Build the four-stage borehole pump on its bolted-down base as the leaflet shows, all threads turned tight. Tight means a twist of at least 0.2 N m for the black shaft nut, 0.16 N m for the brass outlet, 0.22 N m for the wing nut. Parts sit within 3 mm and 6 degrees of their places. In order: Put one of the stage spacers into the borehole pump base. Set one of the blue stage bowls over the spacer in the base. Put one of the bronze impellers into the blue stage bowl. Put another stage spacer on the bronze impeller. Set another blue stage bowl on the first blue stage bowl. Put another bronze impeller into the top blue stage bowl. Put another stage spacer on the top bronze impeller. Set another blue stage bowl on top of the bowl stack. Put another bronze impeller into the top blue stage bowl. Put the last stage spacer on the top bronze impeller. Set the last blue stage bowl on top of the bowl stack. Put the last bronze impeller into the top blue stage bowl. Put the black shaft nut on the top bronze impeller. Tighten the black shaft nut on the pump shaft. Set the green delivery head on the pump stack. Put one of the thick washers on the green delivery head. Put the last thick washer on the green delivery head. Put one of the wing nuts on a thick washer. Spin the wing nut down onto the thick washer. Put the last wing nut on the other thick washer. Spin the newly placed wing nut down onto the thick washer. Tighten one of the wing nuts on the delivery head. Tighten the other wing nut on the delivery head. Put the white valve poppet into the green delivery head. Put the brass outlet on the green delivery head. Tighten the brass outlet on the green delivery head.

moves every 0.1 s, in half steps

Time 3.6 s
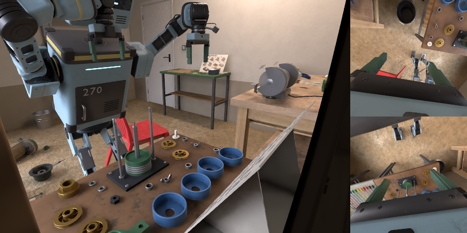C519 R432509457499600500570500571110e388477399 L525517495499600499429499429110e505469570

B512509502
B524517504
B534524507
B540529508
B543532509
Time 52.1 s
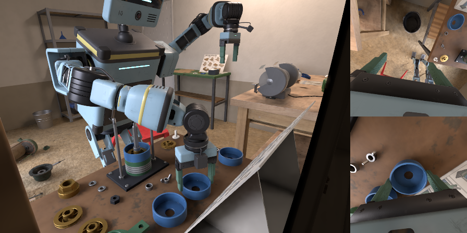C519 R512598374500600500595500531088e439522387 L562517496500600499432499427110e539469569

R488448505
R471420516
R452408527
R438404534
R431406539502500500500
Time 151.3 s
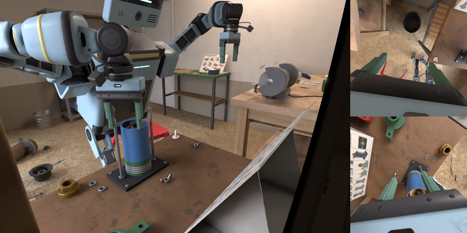C519 R465549369499600501400499509064e388494375 L562517496500600499432499427110e539469569

R504556389498518498500e514522493
R505558391498518498500
R505562393498518500500
R507566393498518500500
R505570397498518498500
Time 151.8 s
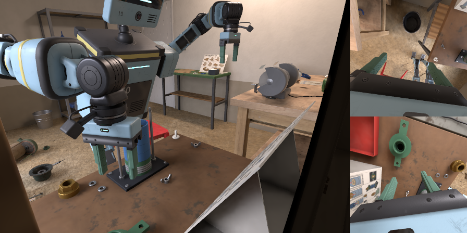C519 R466566340499600501403499526064e396502373 L562517496500600499432499427110e539469569

R505574403498516498500
R504574418498512500500
R506570437498510500500
R505558462
R503544482498504498500
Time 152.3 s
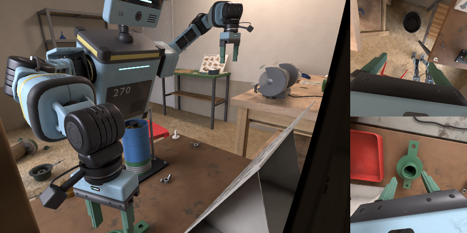C519 R466584324500600501406499535064e409514373 L562517496500600499432499427110e539469569

R502524494
R502510498
hold
hold
hold
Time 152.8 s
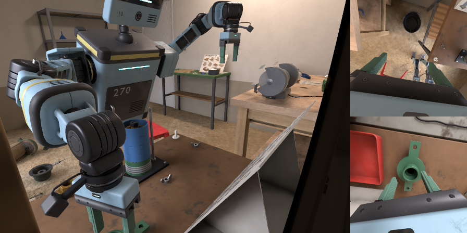C519 R466586323500600500407500536064e410516373 L562517496500600499432499427110e539469569

R494510502500502500500
R488522505500504500500
R490530505
R498530502
R502528500
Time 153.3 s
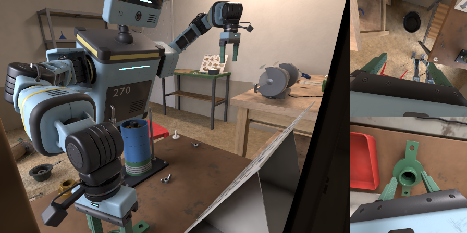C519 R465592324500600500407500537064e408518373 L562517496500600499432499427110e539469569

R502524500500500500472
hold
R500504500
hold
R500498500
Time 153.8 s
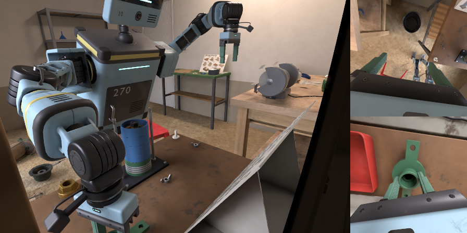C519 R465594324500600500407500538048e409520373 L562517496500600499432499427110e539469569

R500482500
R500458502
R500416506
R501380516e474434500
R500366530e466426502
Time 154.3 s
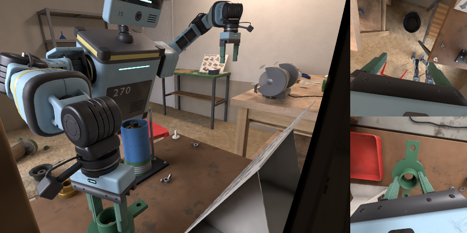C519 R465576326500600500407500537048e406512373 L562517496500600499432499427110e539469569

R499368546e460428503
R498382564e458436507
R500390580
R499406598
R497416608
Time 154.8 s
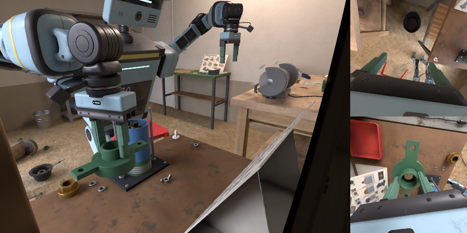C519 R465548346500600500407500537048e394496374 L562517496500600499432499427110e539469569

R498430618
R499442624
R499454628502500500500
R497458631e489468513
R497468629e497468512
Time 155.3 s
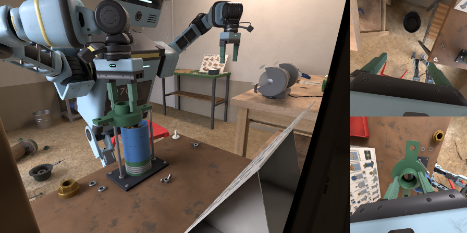C519 R464536379500600499407500537048e388488377 L562517496500600499432499427110e539469569

R498480622e505472512
R499498600502500500500e511480509
R499514574e512490505
R501520544e510500499
R500522522e506504498
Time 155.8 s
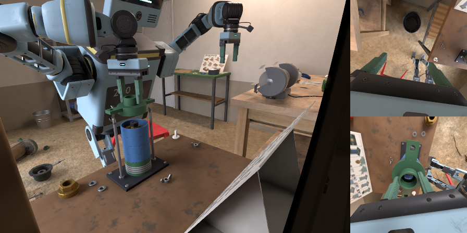C519 R464539399500600500407500537048e390484379 L562517496500600499432499427110e539469569

R501512508e500502498
hold
hold
hold
R500504502498500500500
R500514504
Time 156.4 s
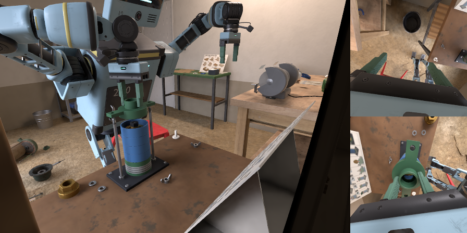C519 R464541400500600499407500537048e390484379 L562517496500600499432499427110e539468569

R498520504498500500500
R498518502
R500518502
R500518500
R500516500
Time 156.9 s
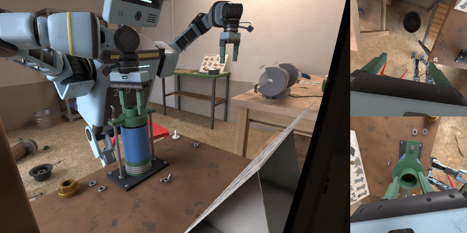C519 R464548400500600499407500537048e391487378 L562517496500600499432499427110e539468569

R500508500
R500502502
hold
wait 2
R500496500500500500500
hold
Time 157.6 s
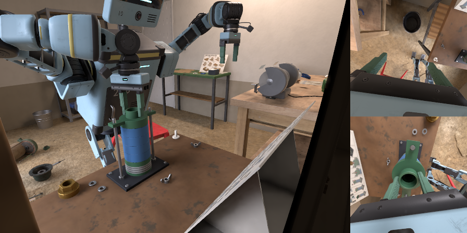C519 R464549400499600499407500537048e391487377 L562517496500600499432499427110e539468569

hold
hold
R500494500500500500500
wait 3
R500500502500500500510
hold
hold
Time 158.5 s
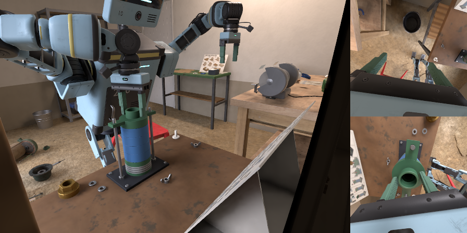C519 R464549400499600499407500537058e391487377 L562517496500600499432499427110e539468569

hold
R500498500
R500484500498500498500
R498466498
R492452497500498498500
R483450491500494500480
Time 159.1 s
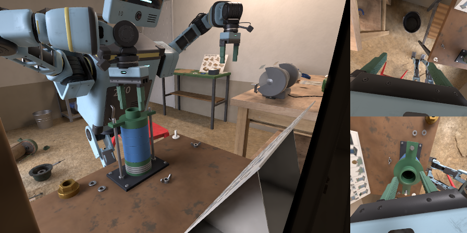C519 R463542400500600498407501537058e390486378 L562517496500600499432499427110e539468569

R463462481500490500500
R440480470500486502500e437534490
R415502456500480502500e413554490
R402522447500474500500e398558501
R410530452500474500500
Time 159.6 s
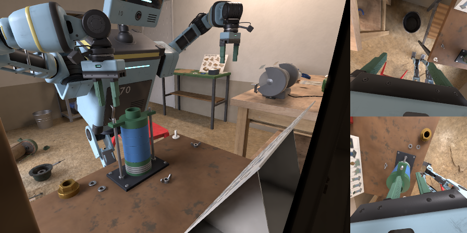C519 R446539391501600499402501521038e370494377 L562517496500600499432499427110e539468569

R425540461500474502500
R446560472500472502500
R460586479500472502500
R473606486500470500500
R481620489500466500500
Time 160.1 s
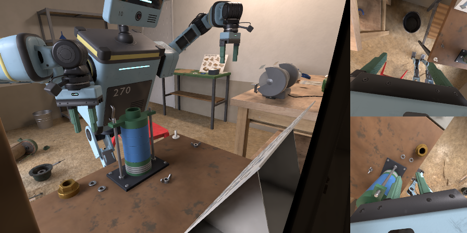C519 R431558383500600499400500495038e355509380 L562517496500600499432499427110e539469569

R487626493500466500500e488532501
R492622497500470500500e498522498
R496608498500478500500
R498588500500484500500
R500560500500490500500
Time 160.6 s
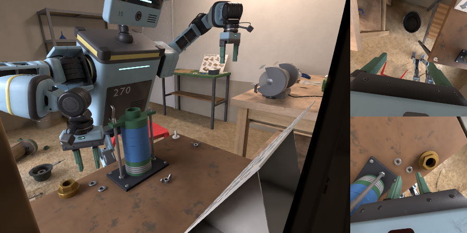C519 R429586382500600500404500472038e355516379 L562517496500600499432499427110e539469569

R500536500
R500516500
hold
hold
R500500500
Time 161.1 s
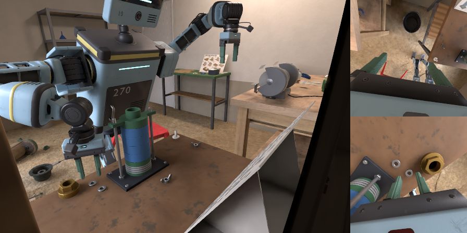C519 R429594382500600500405500469038e356517379 L562517496500600499432499427110e539469569

R500508500
R498520500500498500500
R498528500
R498530502
R498526502
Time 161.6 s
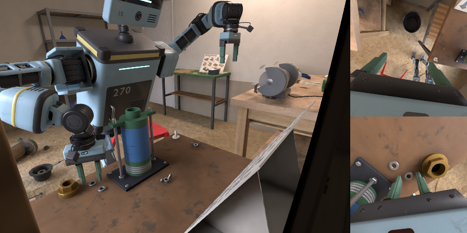C519 R428600383500600500405500469038e357518378 L562517496500600499432499427110e539469569

R500518500
hold
R500502500
R500500500500500498474
hold
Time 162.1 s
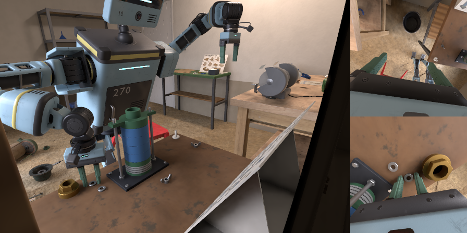C519 R429601382500600500405500469023e357519378 L562517496500600499432499427110e539469569

hold
hold
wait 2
R500482502
R500458500
R500420500
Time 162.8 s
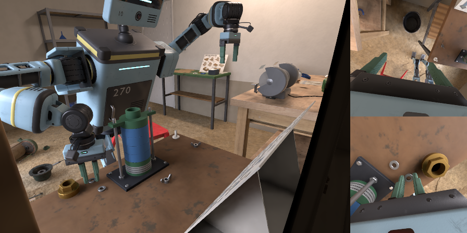C519 R429597383501600500405501469022e355518379 L562517496500600499432499427110e539469569

R502392500e484472507
R506376502500500502500
R508370501
R514370505500500502500
R524372506
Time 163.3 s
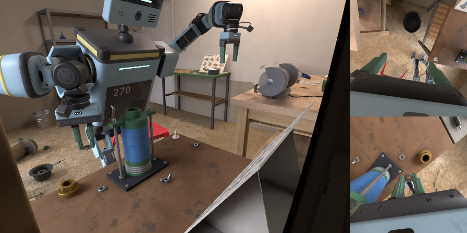C519 R430565383501600500405500469022e354511380 L562517496500600499432499427110e539468569

R543384509e549444487
R559394512e567434485
R567410513e573436489
R567424513
R557454510
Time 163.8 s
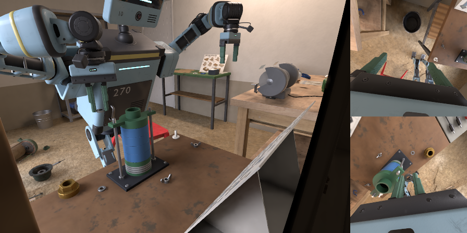C519 R445538386500600500405500468022e370495377 L562517496499600499432499427110e539469569

R543480507
R526508504
R512520503
R504516502
R500506500
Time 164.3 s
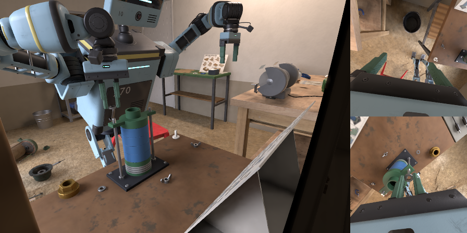C519 R452538387500600500405500468022e377493376 L562517496500600499432499427110e539469569

hold
hold
R500512498
R500522498
R500530498
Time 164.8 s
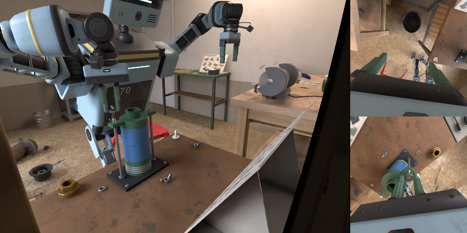C519 R452541387500600500405500468022e376494376 L562517496500600499432499427110e539469569

R500534498
R500530500
R500522500
R500516500
R500514500
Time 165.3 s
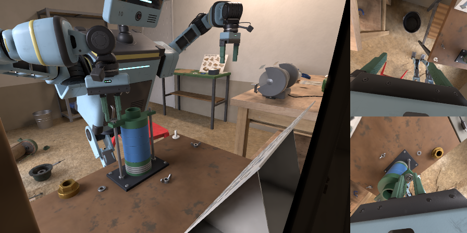C519 R452548387500600500405500468022e376497375 L562517496500600499432499427110e539469569

R500512500
R500512500
hold
hold
hold
R500500500
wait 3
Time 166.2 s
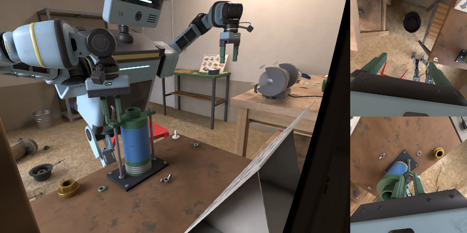C519 R452549387500600500405500469022e376498375 L562517496500600499432499427110e539469569

R500500500500500500511
hold
hold
hold
R500496500
R500482500
